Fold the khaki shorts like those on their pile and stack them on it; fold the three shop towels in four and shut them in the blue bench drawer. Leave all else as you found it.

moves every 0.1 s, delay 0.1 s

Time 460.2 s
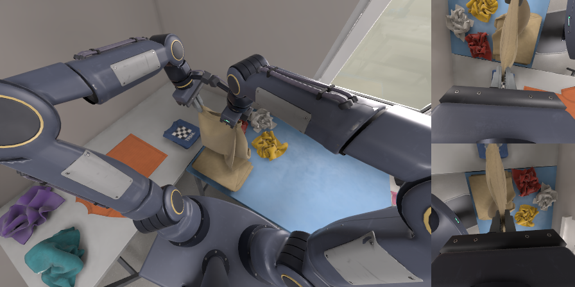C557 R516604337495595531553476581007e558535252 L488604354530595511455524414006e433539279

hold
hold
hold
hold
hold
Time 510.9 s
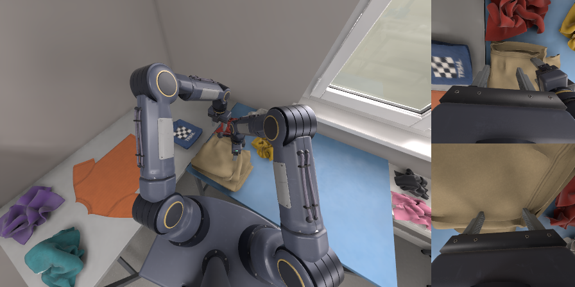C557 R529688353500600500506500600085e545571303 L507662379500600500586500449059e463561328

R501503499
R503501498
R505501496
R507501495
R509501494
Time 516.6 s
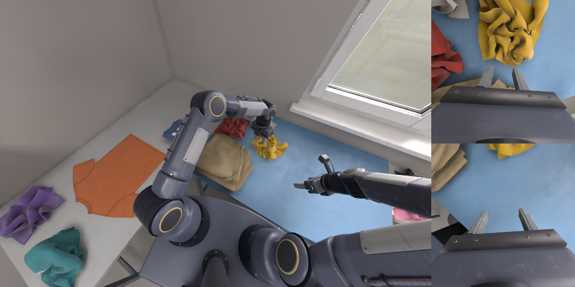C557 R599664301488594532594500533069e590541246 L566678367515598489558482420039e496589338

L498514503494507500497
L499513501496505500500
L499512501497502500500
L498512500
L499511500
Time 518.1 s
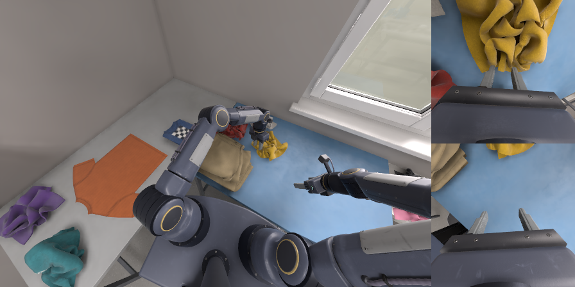C557 R599664301488594532594500533069e590541246 L566693366513597478550474417036e499603340

L499499499500500500494
hold
hold
hold
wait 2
L499499499500500500495
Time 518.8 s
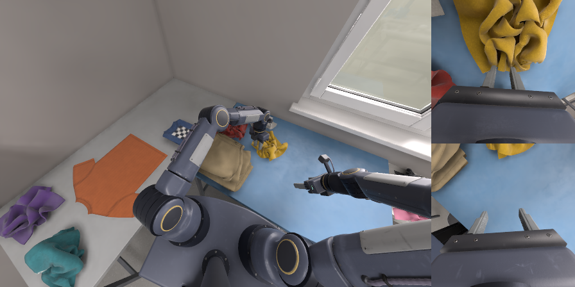C557 R599664301488594532594500533069e590541246 L566693366513597478550474417030e500603340

hold
L499499499500500500494
hold
L500499500500500499495
hold
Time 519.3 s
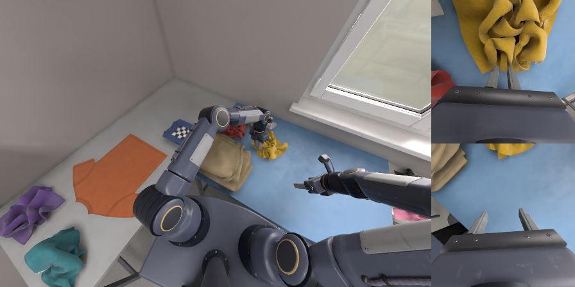C557 R599664301488594532594500533069e590541246 L566693366513597477550474417014e500603340

L499499499500500500494
hold
hold
hold
L500499499501500500494
L500499499501500500494
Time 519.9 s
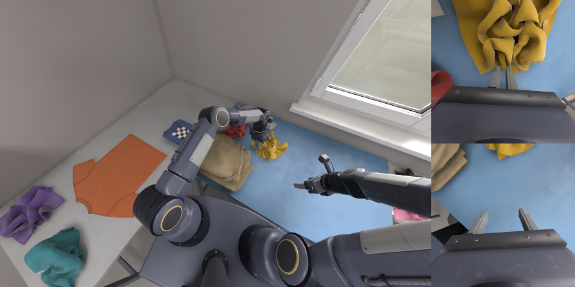C557 R599664301488594532594500533069e590541246 L567693366513597478550474417009e500603340

L499498499500500500495
L499498500500500500495
L499499500500499499495
hold
L498498500500500500500
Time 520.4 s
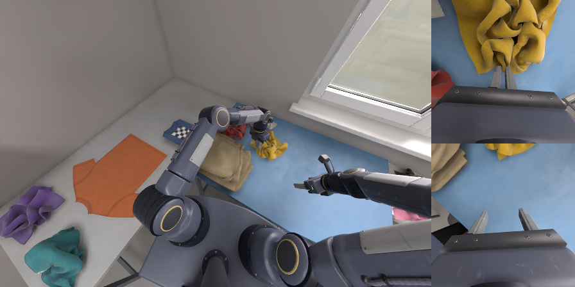C557 R599664301488594532594500533069e590541246 L567693366514597478551474418008e499602340

L498495500
L498493500
L498490500
L499487500
L499484501
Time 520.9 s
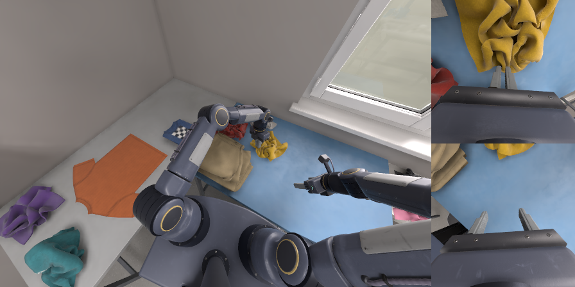C557 R599664301488594532594500533069e590541246 L566690366513597478550474418008e499600339

L498485501
L498491500
hold
hold
hold
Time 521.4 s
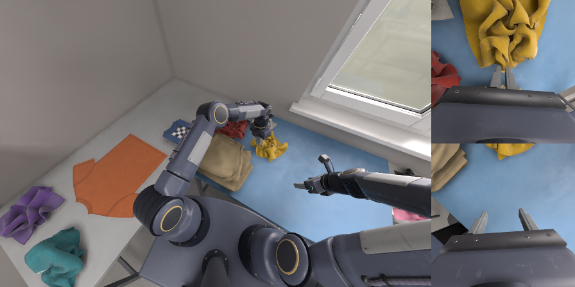C557 R599664301488594532594500533069e590541246 L566685367513597478550474418008e498598339

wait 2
L501485498502498499500e495490499
R499498499 L504470497505496498500e492476496
R498496498 L504463496507496498500e493470494
R498496498 L504465496506496499500e495472491
R498497498 L504466497506495499500
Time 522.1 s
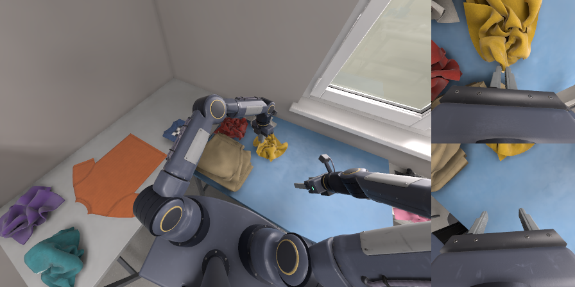C557 R599663301488594532594500533069e589541245 L568674366516598486554479418008e495586337

R498496498 L504466497506494498500
R498496498 L503466497506495498500
R498495498 L502466497505495499500
R498495497 L501468497505494499500
R499495497 L500469496506494499500
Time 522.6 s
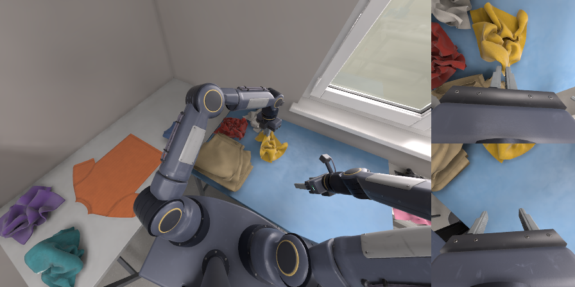C557 R599662300488594532594500533069e588540242 L570656365519598498562486422008e493572330

R500495497 L499470495506494499500
R500495496 L499471493506494499500
R501494495 L498470492506494499500
R501493495 L497470491506494500500
R502493495 L496470491506493500500
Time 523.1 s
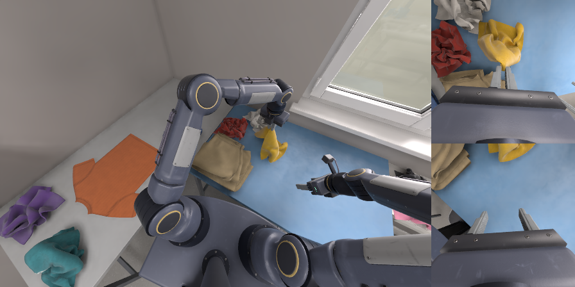C557 R599659298488594532594500533069e587539238 L570640362520597511570494429008e490560321

R502493494 L496471490506493499500
R501493494 L495471490506493499500
R501493494 L495471490505493499500
R501492494 L495471490504493499500
R501492494 L494471491504494498500
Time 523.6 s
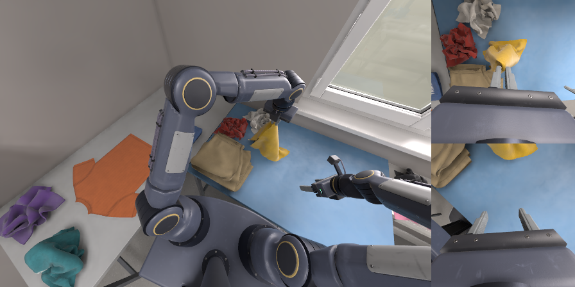C557 R601656295488594532594500533069e585539233 L568625357520595524579499438009e486551311

R501492494 L493469491504493498500
R501492494500501500497 L493469491504493497500
R501491494501502500500 L493469490504493497500
R500491494502501500500 L492469491504493498500
R500491493502502501500 L491468491504492498500
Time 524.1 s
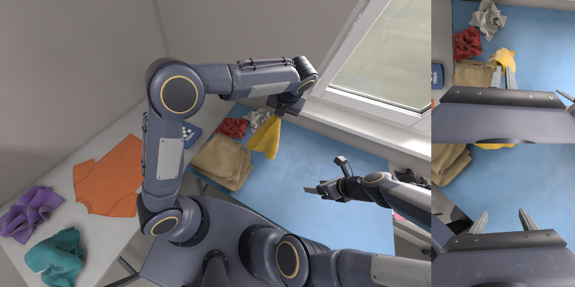C557 R602652293489594533595500532069e584539227 L566610353520592532585500448009e482545304

R501490493502503501496 L491468491504492498500
R501489493503503501500 L491468490504492498500
R500489493503503501500 L490467490505492498500
R500489492503503501500 L489468490505492498500
R500490493503503500500 L489470491504492499500
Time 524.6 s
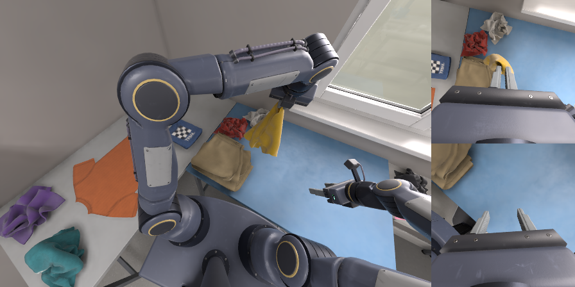C557 R603646289489592539596500527062e580539215 L561592347518588544593500462009e476539294

R500494495502502500500 L493481494502495499500
R499497498501500500497
R499499500500500500500 L499500500500499500500
hold
L498499499
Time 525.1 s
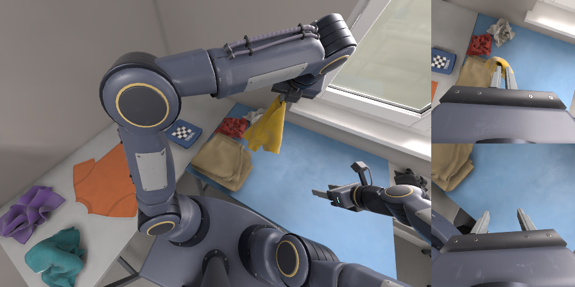C557 R603644288489591541597500525059e579540212 L559585346516587547595500468009e476539292

L498499499
hold
hold
hold
B497496498
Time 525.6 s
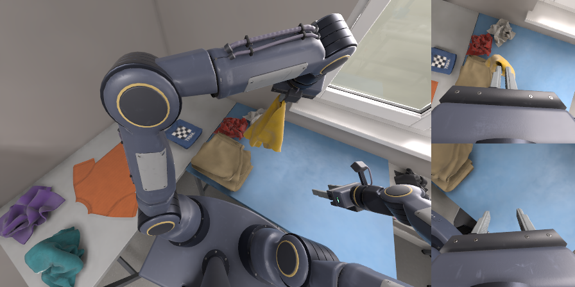C557 R603644288489591541597500525059e579540213 L559585346516587547595500468009e476539292

B491488494
B484478488
B477468483
L501499497501500500500 B470460478
B465454475
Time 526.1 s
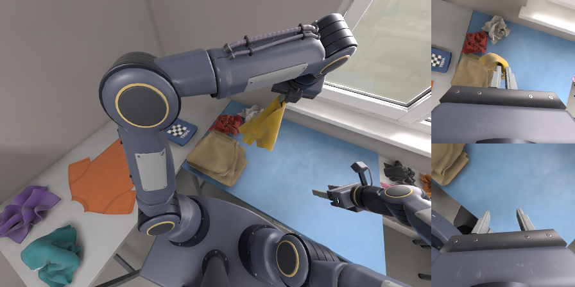C557 R603644287490591541597500525059e581540208 L559585345516587547595500468009e478539289

B463451473
B462449472
B462448472
B464451474
B466455476
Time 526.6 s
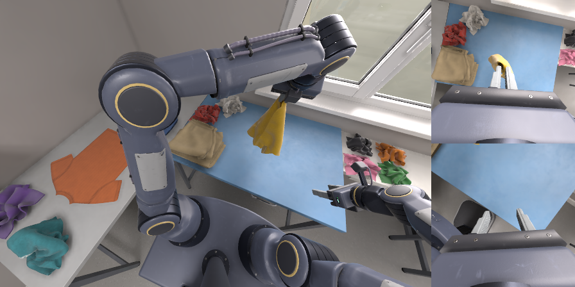C557 R603644288489591541597500525059e579540213 L559585346516587547595500468009e475539292

B471462479
B478470484
B485479489
B493490494
hold
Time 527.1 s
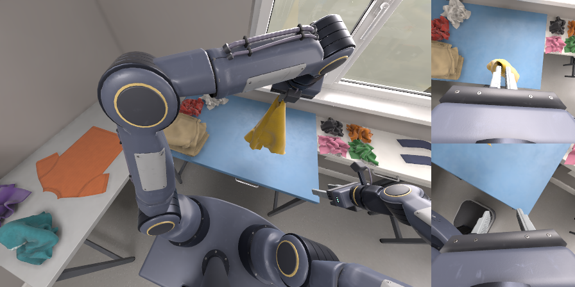C557 R602644288489591541597500525059e578540213 L558585346516587548595500468009e475539293

hold
hold
hold
hold
hold
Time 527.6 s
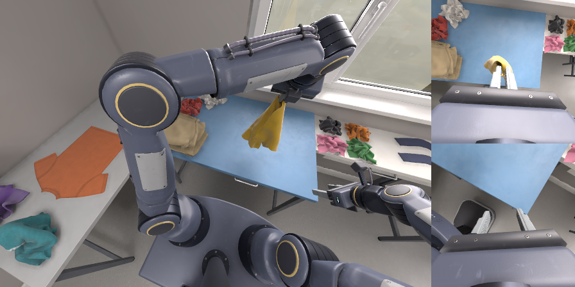C557 R603644288489591541597500525059e579540213 L559585346516587547595500468009e475539292

hold
hold
hold
hold
hold
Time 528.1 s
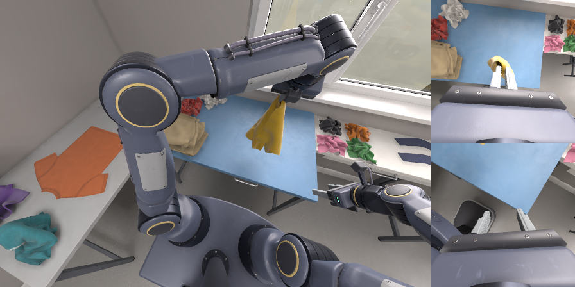C557 R603644288489591541597500525059e579540213 L559585346516587547595500468009e475539292

hold
hold
hold
hold
hold
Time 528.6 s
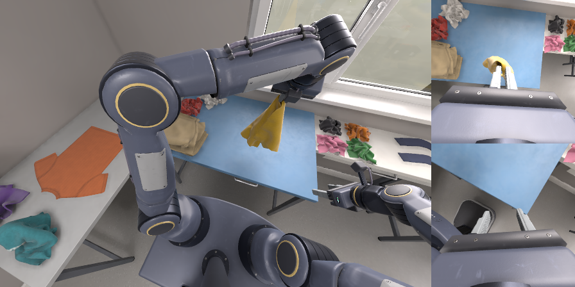C557 R603644288489591541597500525059e579540213 L559585346516587547595500468009e475539292

hold
hold
hold
hold
hold
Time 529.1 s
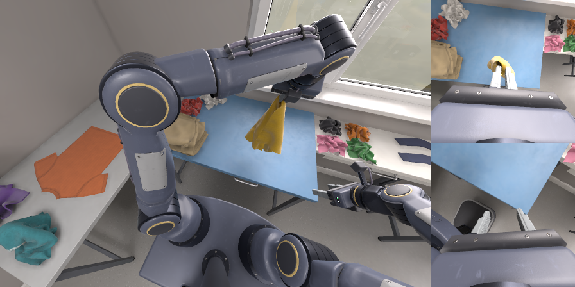C557 R603644288489591541597500525059e579540213 L559585346516587547595500468009e475539292

hold
hold
hold
hold
hold
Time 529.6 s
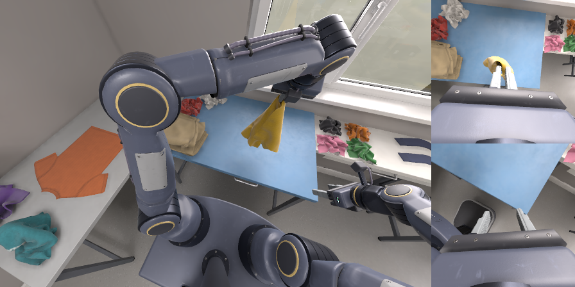C557 R603644288489591541597500525059e579540213 L559585346516587547595500468009e475539292

hold
hold
hold
hold
hold
